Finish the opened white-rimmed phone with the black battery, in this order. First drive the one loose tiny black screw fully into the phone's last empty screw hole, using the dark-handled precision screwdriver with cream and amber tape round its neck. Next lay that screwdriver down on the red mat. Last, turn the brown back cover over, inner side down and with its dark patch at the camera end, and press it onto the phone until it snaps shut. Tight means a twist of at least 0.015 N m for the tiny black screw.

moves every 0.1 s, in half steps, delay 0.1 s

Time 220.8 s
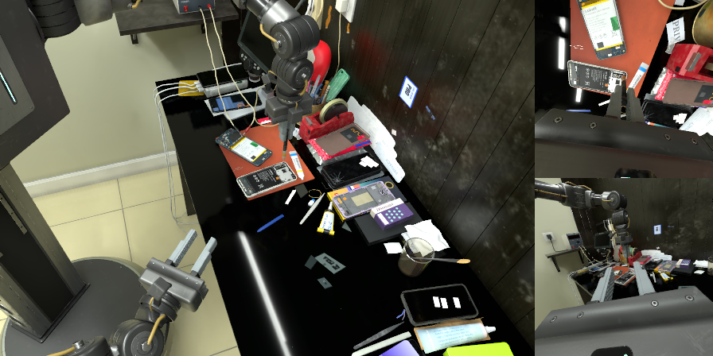C549 R476673362543489589590495456034e390662270 L520695455500600500594500534009e480603494

L503504501500618500500
L503504501500618500500
L502504499500620500500e502488493
L502504499500620500500
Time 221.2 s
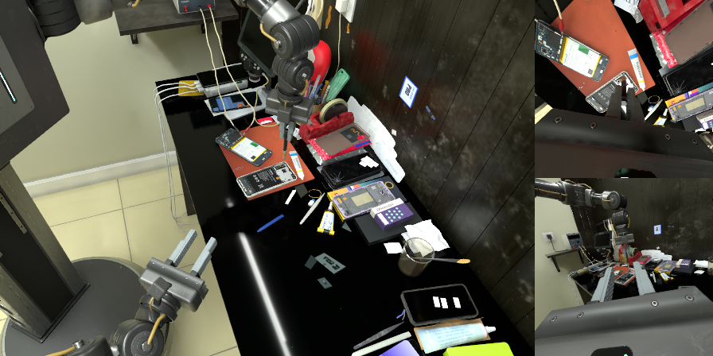C549 R476673362543489589590494456034e390661270 L520695455500600500593500462009e481601494

L502504499500620500500
L500504500500618500500
L499504498500620500500
L499504498500618500500
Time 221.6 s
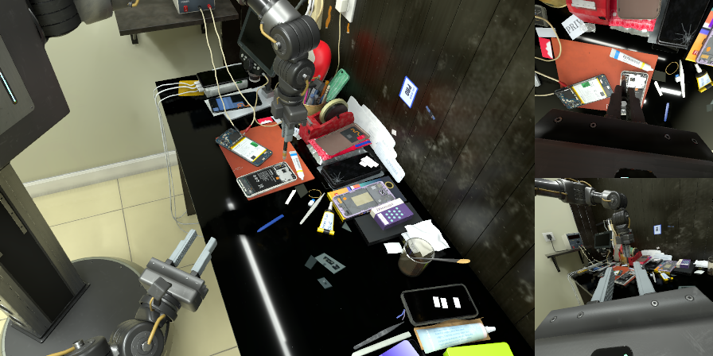C549 R476673362543489589590495456034e390662270 L521695455500600500534500406009e482599492

L499504498500618500500
L499504498500620500500e503486492
L497504499500620500500e501494497
L498504501498620501500
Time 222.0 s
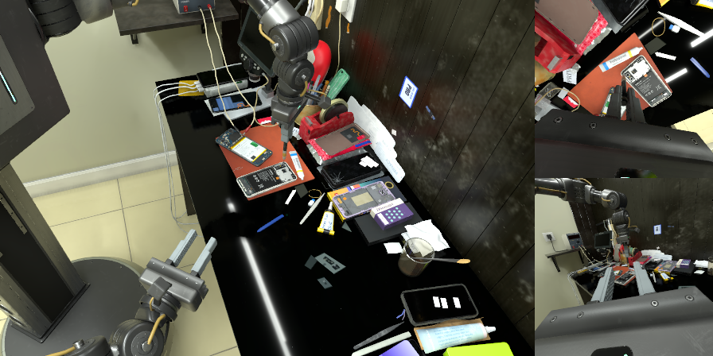C549 R476673362543489589590494456034e390662270 L521695455500600500444500417009e482597491

L499504503498620501500
L498504501500618500500
L498504501500618500500e500504500
L498504501500620500500
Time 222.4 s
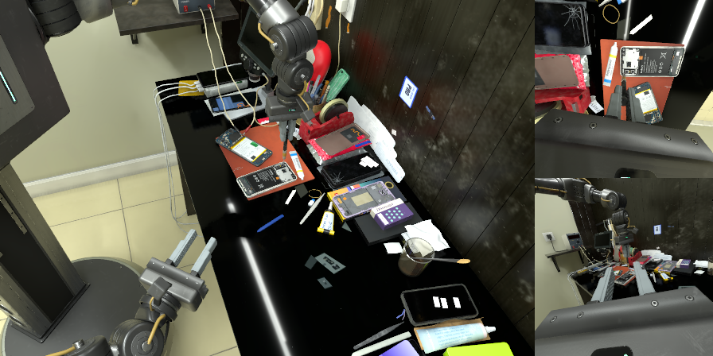C549 R476673362543489589590494456034e390662270 L520695455500600500401500486009e482595491

L498504501500620500500
L498504501500594500500
L500504500501550502500
hold
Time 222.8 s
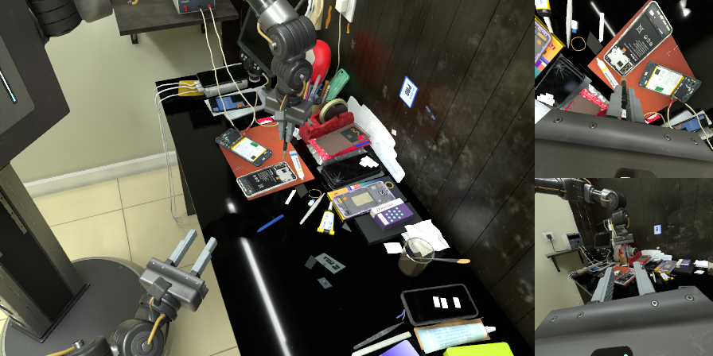C549 R476673362543489589590494456034e390662270 L520695455501600500414501551009e482595492

hold
L498504501500502500500
hold
hold
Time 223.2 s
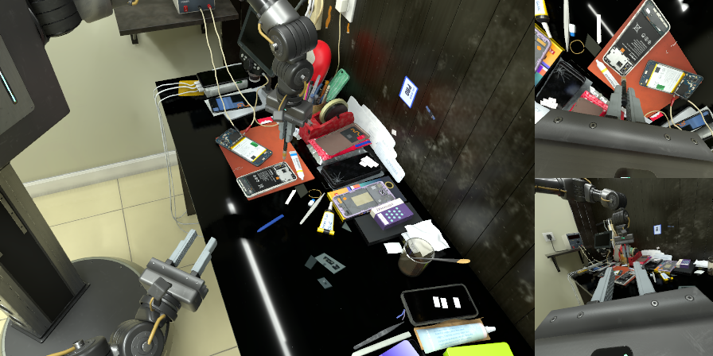C549 R476673362543489589590495456034e390662270 L520695455500600500417500556009e482595491

L500500500
L500496500500494500500
L502496499500454500500
L502498499500412500500
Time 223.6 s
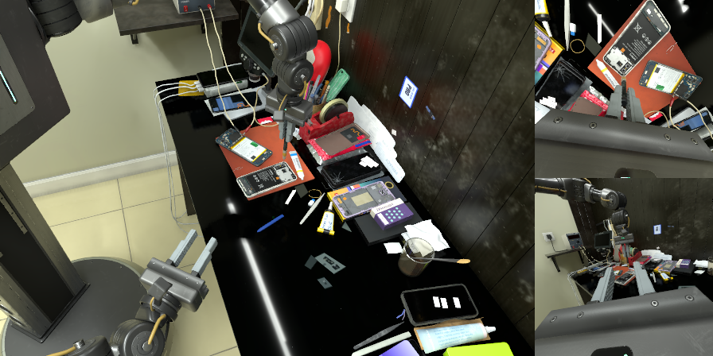C549 R476674362543489589590495456034e390662270 L520695455500600500414500552009e482595491

L500500500500390500500
L502500499500384500500
L503500501500384500500
L501500502500384500500
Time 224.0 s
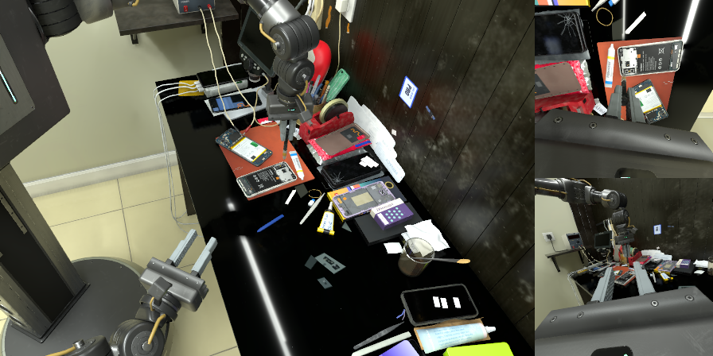C549 R476673362543489589590495456034e390662270 L521695454500600500401500487009e482598492

L501498502500382500500
L500498500502382499500
L500500500502384499500e498508501
L501500502500386500500
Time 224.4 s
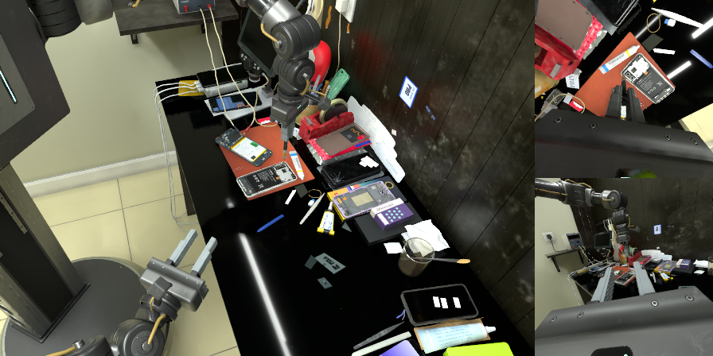C549 R476673362543489589590495456034e390662270 L521695455500600500452500412009e481601493

L501500502500382500500
L499500503500382500500
L499500503500382500500e499504503
L499500503500384500500
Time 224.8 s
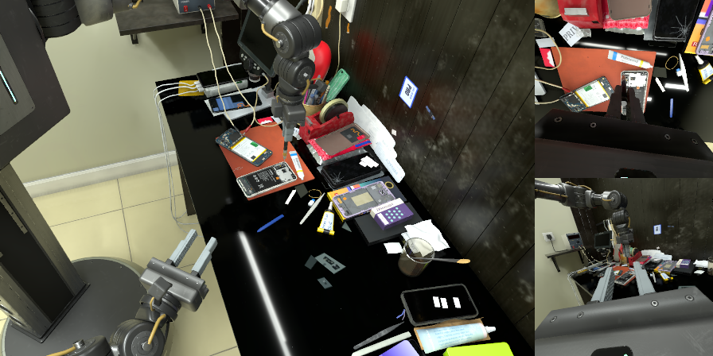C549 R476673362543489589590495456034e390662270 L521695455500600500533500406009e481603494

L498498501500384500500
L496500501500386500500
L497498499500384500500
L496500501500384500500e503498501
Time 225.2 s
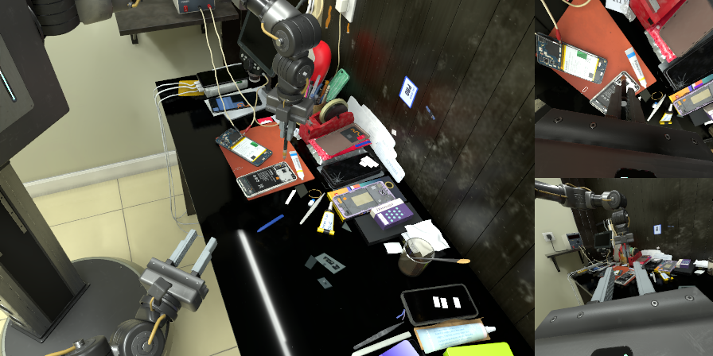C549 R476674362543489589590495456034e390661270 L521695455500600500592500461009e480604495

L498500501500384500500
L497498499500382500500
L499498496501382502500e499506498
L499500498501386502500e502492495
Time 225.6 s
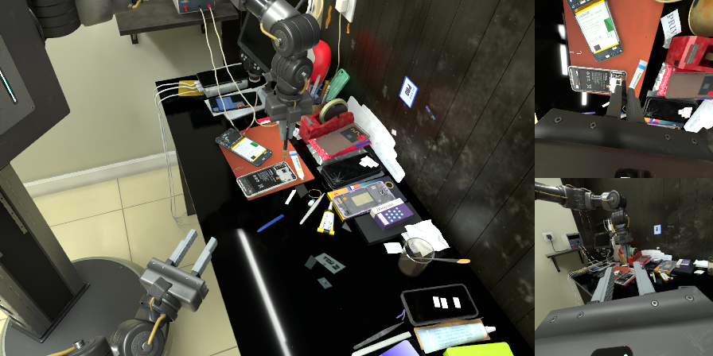C549 R476673362543489589590495456034e390662270 L520695455500600500590500543009e480605495

L499500498500384500500
L499500498500384500500e500498500
L497500499500384500500
L499500498500390500500
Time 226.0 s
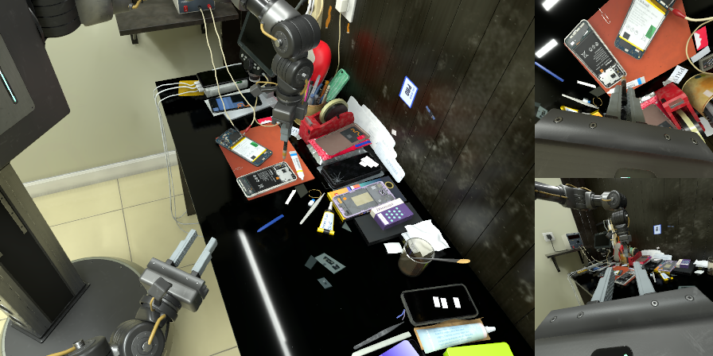C549 R476674362543489589590495456034e390662270 L520695455500600500529500596009e480605495

L500502500500414500500
L500502500500446500500
L498504501500488500500
L498504501500526500500
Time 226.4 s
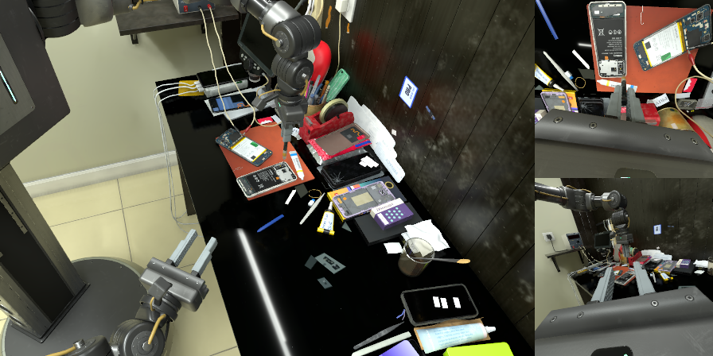C549 R476673362543489589590495456034e390662270 L520695455500600500477500597009e480607495

L498504501500568500500
L499504503500600500500e502492499
L499504503500614500500
L499504503500620500500
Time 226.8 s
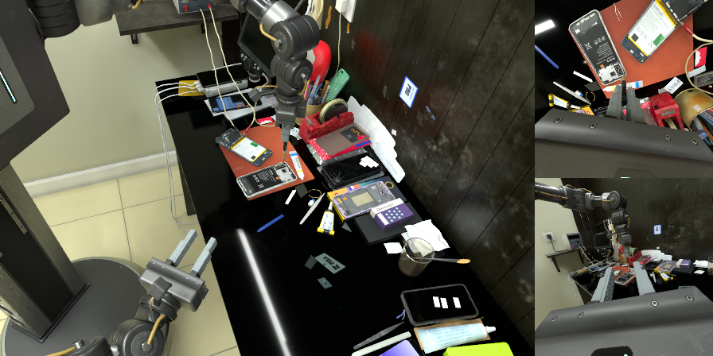C549 R476673362543489589590494456034e390662270 L520695455500600500528500596009e480606495

L501504502500620500500e505488496
L503504501501620502500
L500504500502620499500
L500504500502618499500
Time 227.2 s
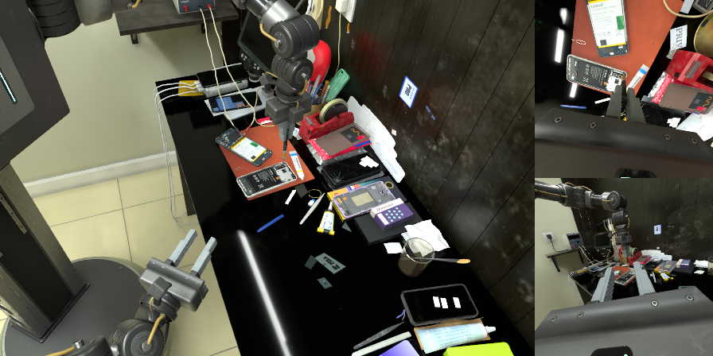C549 R476673362543489589590494456034e390662270 L520695455500600500590500543009e480604495

L501504502500618500500e503488497
L503504501501620502500
L503504501500618500500
L502504499500620500500
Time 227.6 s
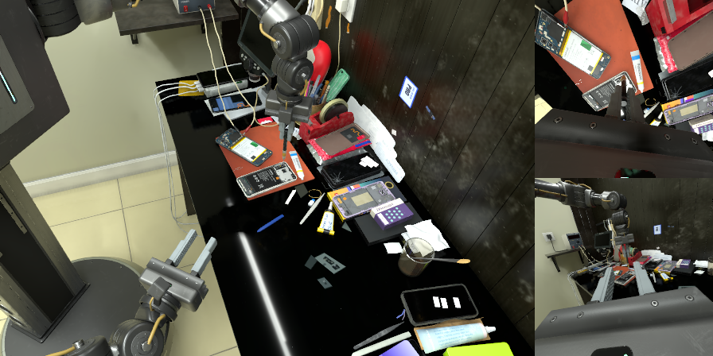C549 R476673362543489589590494456034e390661270 L520695455500600500596500472009e481601494

L502504499500620500500
L501504497500620500500
L501504497500620500500
L499504498500620500500
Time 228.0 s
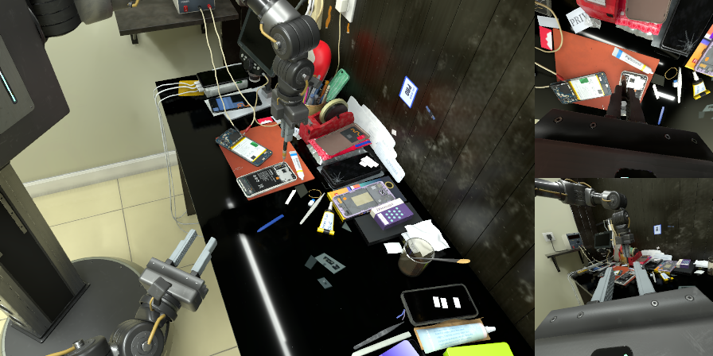C549 R476673362543489589590494456034e390662270 L521695455500600500534500406009e481600493

L499504498500618500500e503486497
L499504498500618500500
L499504498500620500500
L497504499500620500500
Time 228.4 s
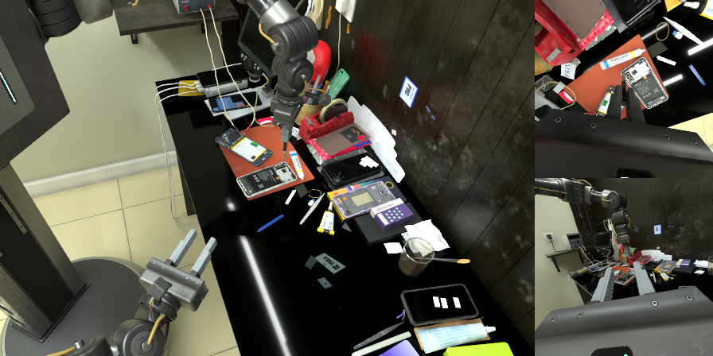C549 R476673362543489589590495456034e390662270 L521695455500600500453500412009e482598492

L499504498501620502500
L499504498501618502500
L498504501500620500500
L499504503498620501500e498500505
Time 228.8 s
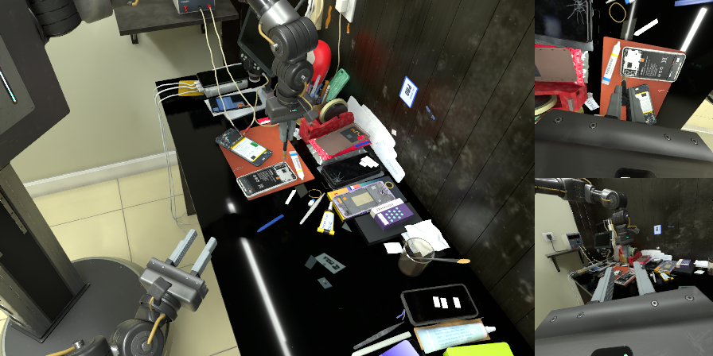C549 R476673362543489589590494456034e390662270 L520695454500600501403500475009e482596491

L499504503498620501500
L500504500501612502500
L498504501500572500500
L498504501500530500500
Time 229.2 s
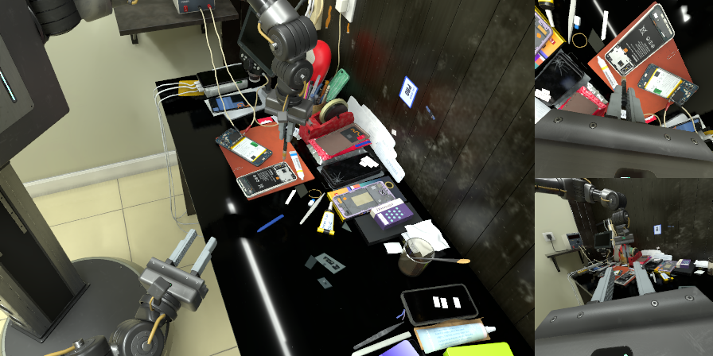C549 R476673362543489589590494456034e390661270 L520695455500600500411500545009e482595491

L498504501500508500500
hold
hold
L500500500
L502496499501494502500
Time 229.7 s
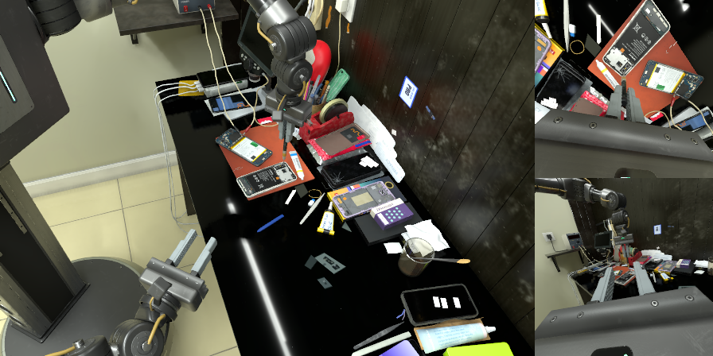C549 R476673362543489589590494456034e390661270 L520695455500600500417500556009e482594491

L502496499500454500500
L502498499500412500500
L500500500500388500500
L502500499500384500500
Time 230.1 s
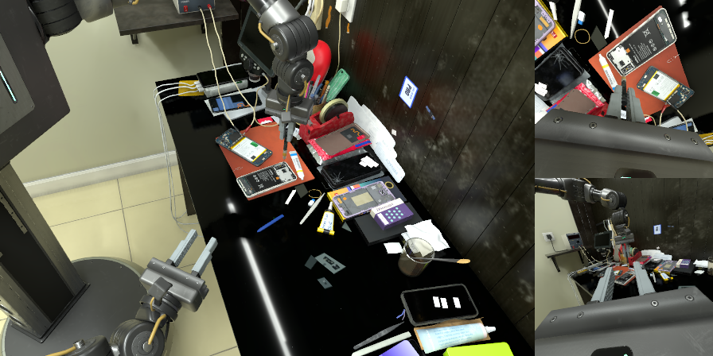C549 R476673362543489589590495456034e390661270 L520695454500600500404500528009e482595491

L503500501500382500500e498508501
L503500501500384500500
L500498500499384498500
L500498500502386499500
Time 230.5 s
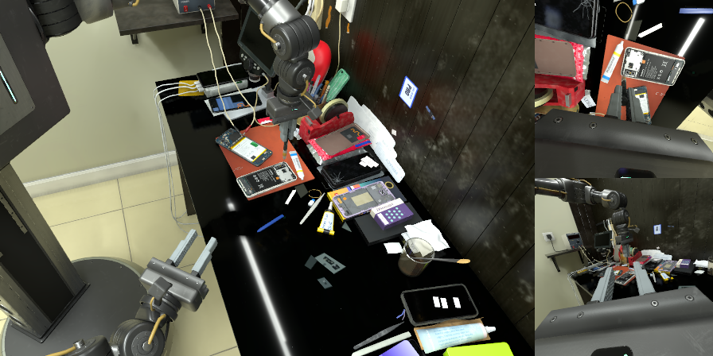C549 R476674362543489589590495456034e390662270 L521695455499600500410499457009e482598492

L499498503500384500500
L501500502500384500500
L499500503500382500500e498508505
L500500500500384500500
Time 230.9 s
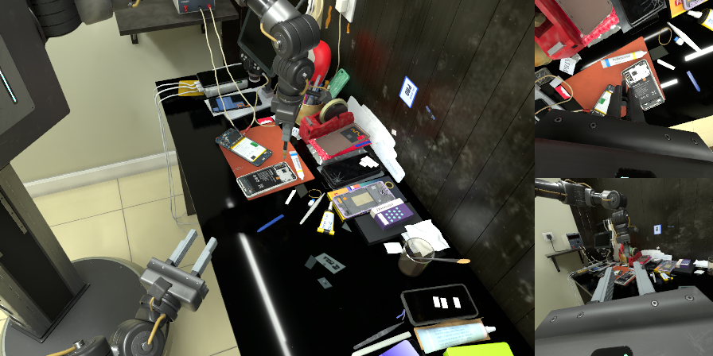C549 R476673362543489589590495456034e390662270 L521695455500600500482500402009e481601494

L498500501500384500500
L498500501500384500500
L498500501500384500500
L498500501500384500500e501506502
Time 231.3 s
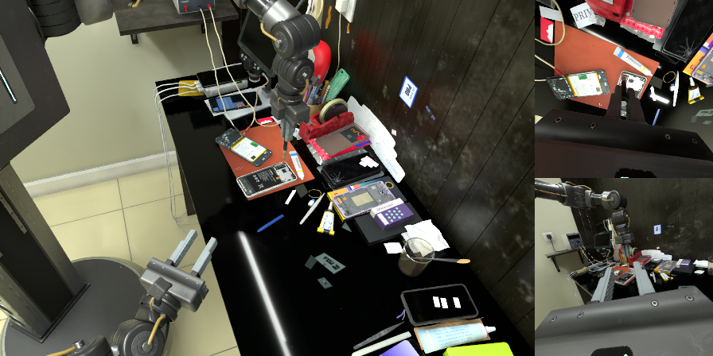C549 R476674362543489589590495456034e390661270 L521695455500600500552500414009e480603494

L498500501500384500500
L497498499500382500500
L497498499500382500500
L498500501500384500500e500494500
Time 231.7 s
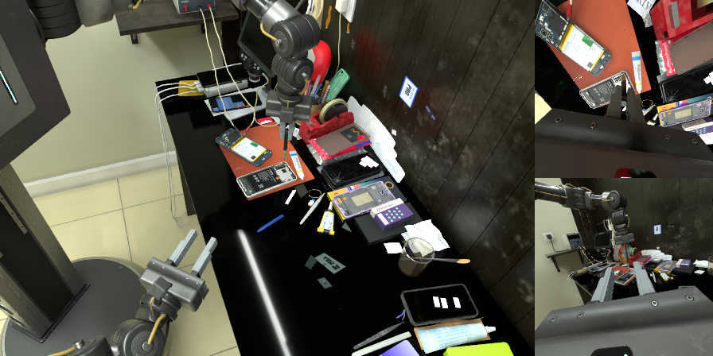C549 R476674362543489589590495456034e390662270 L521695455500600500598500481009e480605495

L498500501500382500500
L499498498500384500500
L497500499500384500500e500502500
L499500498500384500500e501492497
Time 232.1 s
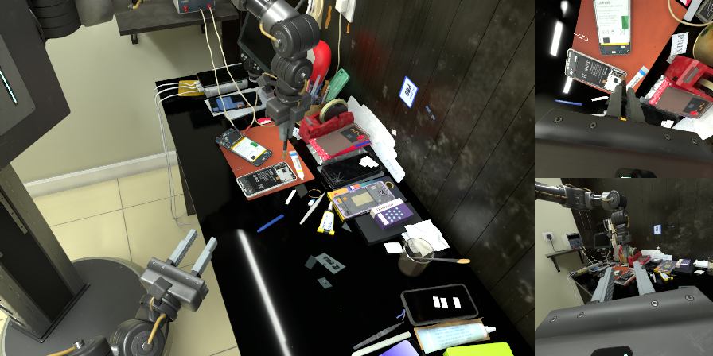C549 R476673362543489589590495456034e390662270 L520695455500600500573500568009e480605495

L499500498498384501500
L499500498500386500500
L500500500500414500500
L499502498500448500500e503498497
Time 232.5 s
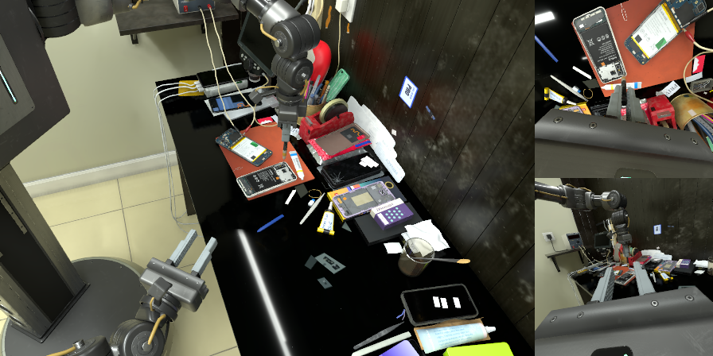C549 R476674362543489589590495456034e390662270 L520695455500600500499500600009e480606495

L500504500500488500500
L500504500500526500500
L498504501500568500500
L498506501500600500500
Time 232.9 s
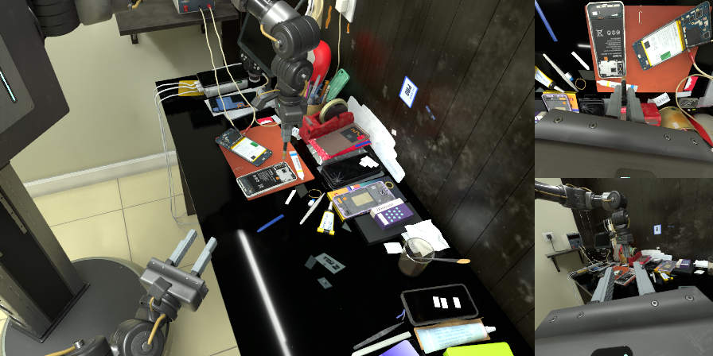C549 R476673362543489589590494456034e390661270 L520695455500600500485500599009e480605494

L499506503500616500500
L499504503500618500500
L501504502501618502500e502486495
L503504503501618502500
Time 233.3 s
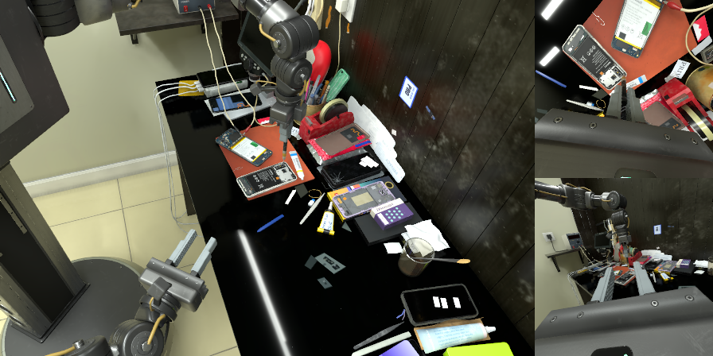C549 R476673362543489589590494456034e390661270 L520695455501600500548500588009e480604495

L503504501501618502500
L501504502500620500500
L501504502500620500500
L501504502500618500500e503486497
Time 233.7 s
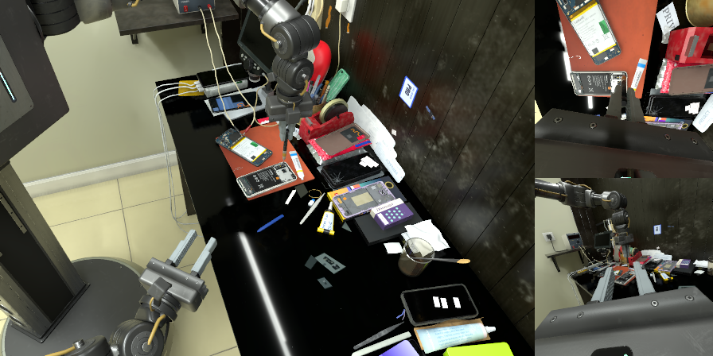C549 R476673362543489589590494456034e390661270 L520695455500600500597500524009e481602494

L501504502500616500500
L502504499500620500500
L502504499500620500500
L502504499500618500500
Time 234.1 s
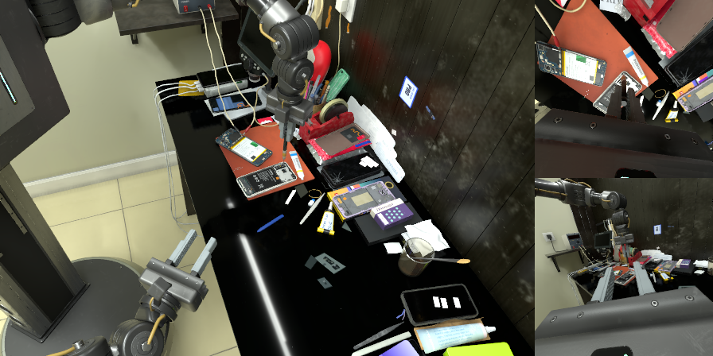C549 R476673362543489589590495456034e390662270 L521695455500600500576500435009e481600493

L500504500500618500500
L500504500500618500500
L499504498500618500500
L499504498500620500500e505486490
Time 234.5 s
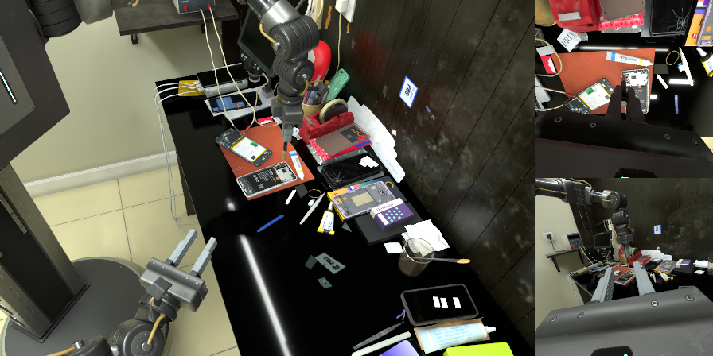C549 R476673362543489589590494456034e390662270 L521695455500600500514500401009e482598492

L499504498500618500500e502492499
L497504499500620500500
L497504499500618500500
L498504501500618500500
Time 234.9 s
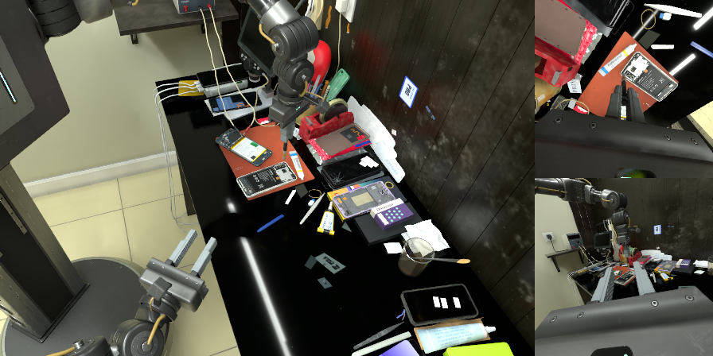C549 R476673362543489589590494456034e390661270 L521695454500600500428500431009e482596491

L498504501500620500500e498508505
L496504501500618500500
L499504503499620503500
L498504501501612502500
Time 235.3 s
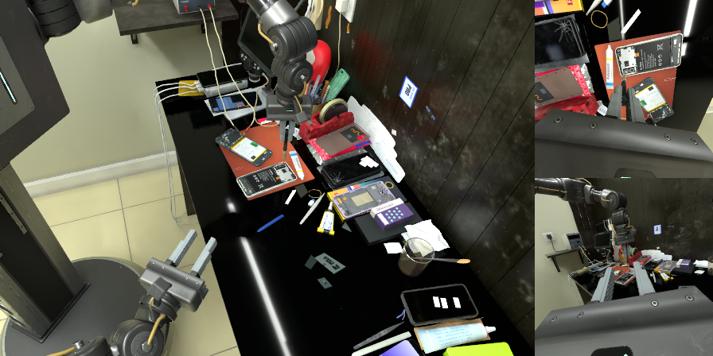C549 R476674362543489589590495456034e390662270 L520695454501600500400501507009e482596492

L498504501500572500500
L498504501500530500500
hold
hold
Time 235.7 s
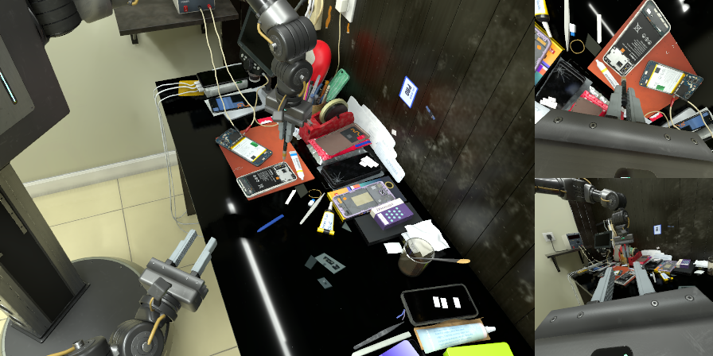C549 R476673362543489589590495456034e390662270 L520695455500600500417500556009e482595491

L500500500
L500496500500492500500
L502496499500454500500
L502498499500412500500
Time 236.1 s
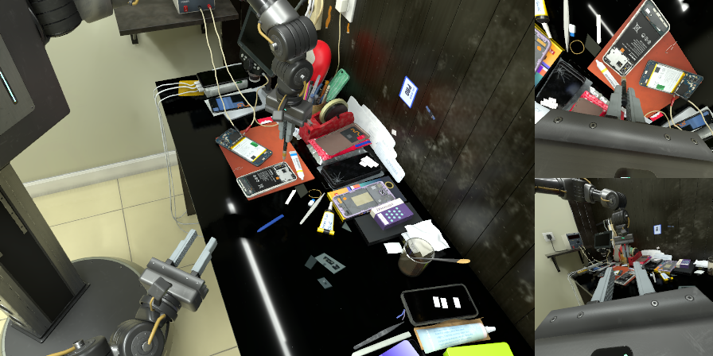C549 R476674362543489589590495456034e390662270 L520695455500600500417500555009e482595491

L500500500500390500500
L500500500500384500500
L503500501500382500500
L503500501500384500500e499508503
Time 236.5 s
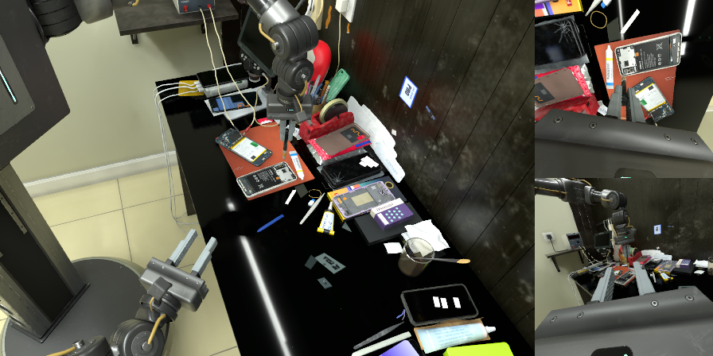C549 R476673362543489589590495456034e390662270 L520695454500600500401500487009e482598492

L501498502500384500500
L500498500500384500500
L501500502500382500500
L501500502500384500500
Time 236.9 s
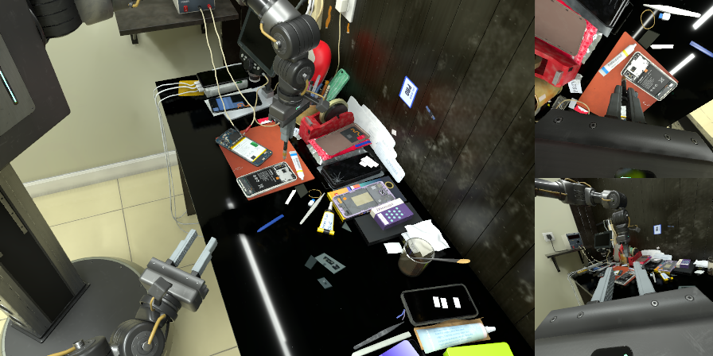C549 R476673362543489589590495456034e390662270 L521695455500600500444500417009e481600493

L499500503500384500500e500506504
L498500501500384500500
L498500501500384500500
L501500502501384502500
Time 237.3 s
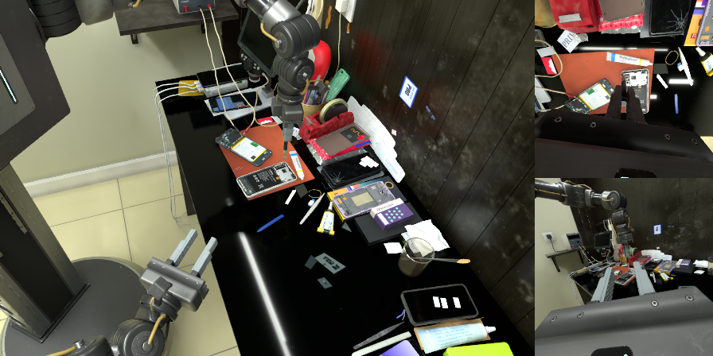C549 R476673362543489589590495456034e390661270 L521695455500600499523499403009e481602494

L498500501500382500500
L497500499502384499500
L496500501500384500500e501502502
L497498499500384500500
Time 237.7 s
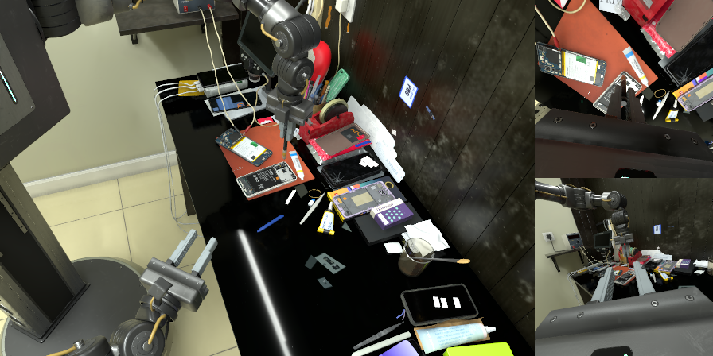C549 R476674362543489589590495456034e390662270 L521695455500600500582500443009e480605495

L497498499500384500500e502498499
L497498499500384500500
L497500499500384500500e502504499
L497500499500382500500
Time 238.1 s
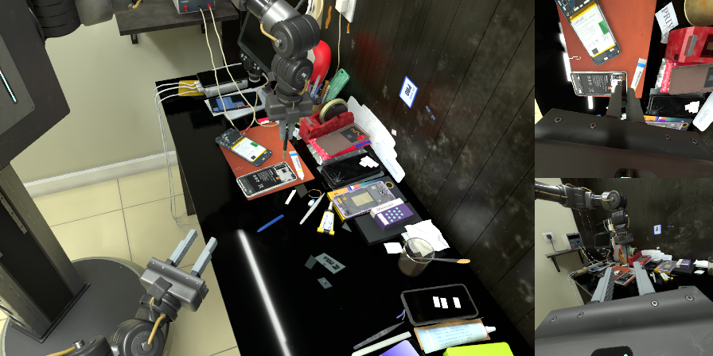C549 R476673362543489589590495456034e390662270 L520695455500600500597500523009e480605495

L499500498500384500500e503494497
L499500498500384500500
L501498497500386500500
L499500498500388500500e500506500
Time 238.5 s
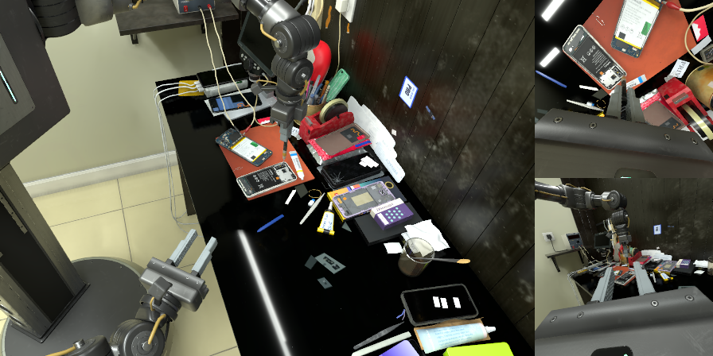C549 R476673362543489589590494456034e390661270 L520695455500600500539500592009e480605495

L502502499500412500500
L502502499500444500500
L500504500500488500500
L496506501499528498500
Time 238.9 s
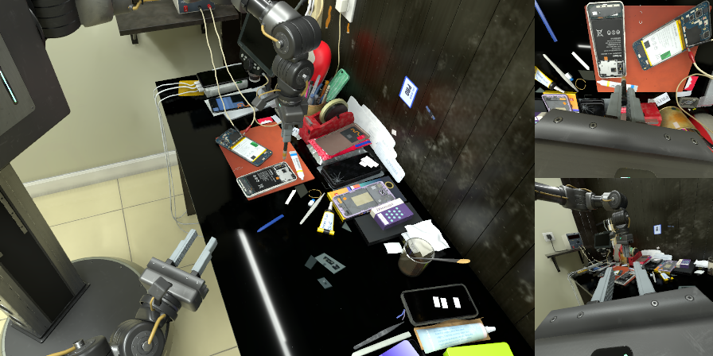C549 R476673362543489589590495456034e390662270 L520695455500600500478500598009e480606494

L496506501500570500500
L497504503500600500500
L499504503501614502500e503488497
L501504502501616502500
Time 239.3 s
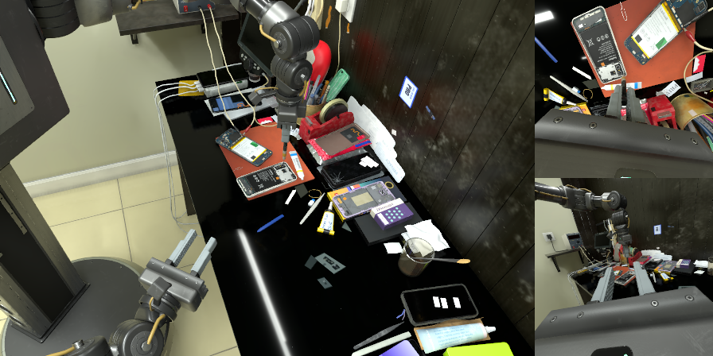C549 R476673362543489589590494456034e390662270 L520695455501600500519500598009e480606495

L501506502501618502500
L501504502500620500500
L501504502500620500500e501486497
L501506502500620500500
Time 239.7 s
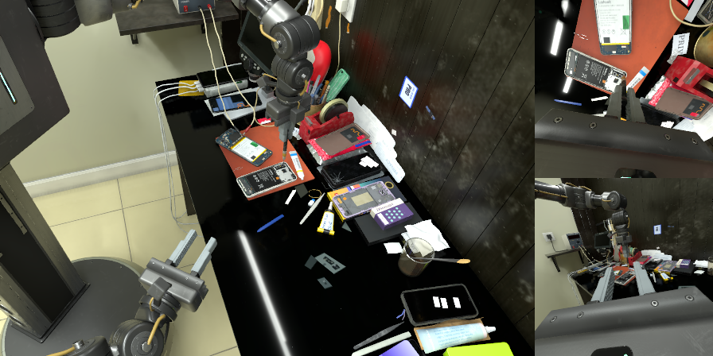C549 R476673362543489589590494456034e390662270 L520695455500600500585500552009e480604494

L501504502500620500500
L501504502500618500500
L501506502500618500500
L503504501500618500500e504488494
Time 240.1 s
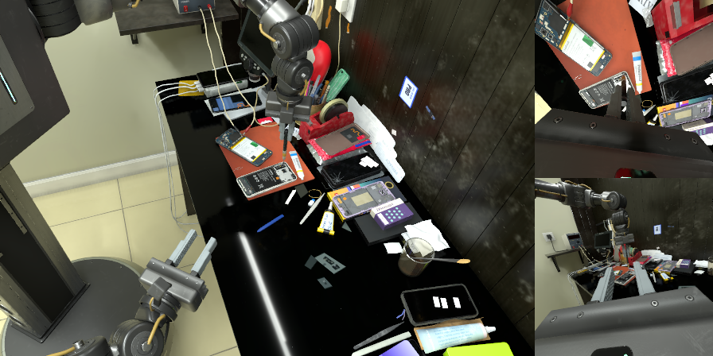C549 R476673362543489589590495456034e390662270 L520695455500600500596500472009e481601494

L500504500502620499500
L501506497502618499500
L500504500500620500500
L502504499501618502500
